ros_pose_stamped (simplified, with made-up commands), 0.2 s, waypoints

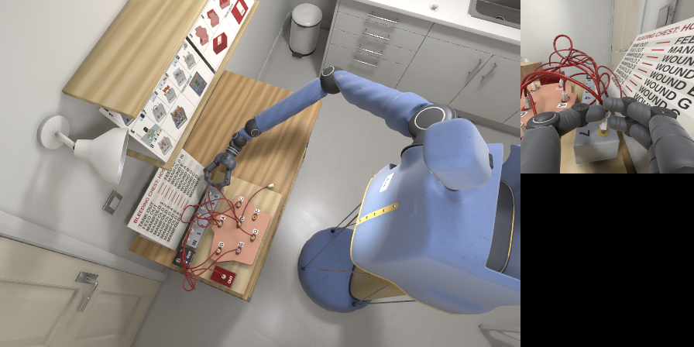R 821 7 921, 17 97 -18, 98 -18 -1, 0, tips 0 -14 159, 15 3 159, -15 11 161. Base. Camera 389 439 2438, 14 -35 -93, -93 -37 0
pose: {position: {x: 0.8214, y: 0.0069, z: 0.9212}, orientation: {x: -0.591, y: -0.489, z: -0.488, w: 0.415}}
gripper: {position: 0.0000}
thumb: {thumb_x: 0.0000, thumb_y: -0.0140, thumb_z: 0.1590}
index: {index_x: 0.0152, index_y: 0.0032, index_z: 0.1592}
middle: {middle_x: -0.0152, middle_y: 0.0109, middle_z: 0.1607}
base: {forward: 0.0000, left: 0.0000, turn_left: 0.000}

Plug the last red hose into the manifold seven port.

pose: {position: {x: 0.8193, y: 0.0059, z: 0.9186}, orientation: {x: -0.584, y: -0.484, z: -0.497, w: 0.422}}
thumb: {thumb_x: 0.0000, thumb_y: -0.0015, thumb_z: 0.1510}
index: {index_x: 0.0152, index_y: -0.0036, index_z: 0.1545}
middle: {middle_x: -0.0152, middle_y: 0.0001, middle_z: 0.1547}
base: {forward: 0.0000, left: 0.0000, turn_left: -0.001}
